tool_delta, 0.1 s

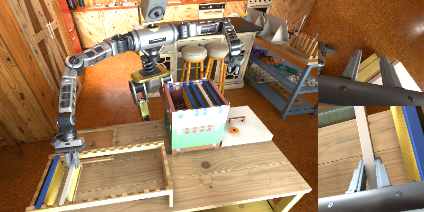R -409 679 456, 7 84 -55, -99 0 -13, 17. L 481 575 1091, 24 94 25, 74 -1 -67, 36. Base. Camera 821, -2 62 79, 100 4 0

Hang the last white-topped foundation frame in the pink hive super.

R501500499500500500483 L500500500 B500500500
